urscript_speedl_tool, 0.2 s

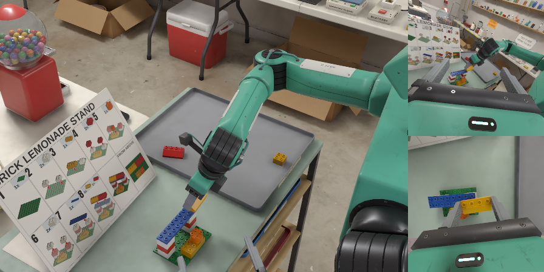R -17 914 835, -31 94 16, 48 1 88, 62. L 25 702 505, -21 7 98, 95 -21 22, 110. Camera 1029, 0 65 76, 100 -1 0

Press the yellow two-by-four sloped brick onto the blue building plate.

speedl(in_tool([0.040, -0.214, 0.002, -0.10, -0.01, 0.14]), a=5) # right
rq_move(133) # right
speedl(in_tool([0.000, 0.000, 0.000, 0.00, 0.00, 0.00]), a=5) # left
rq_move(0) # left
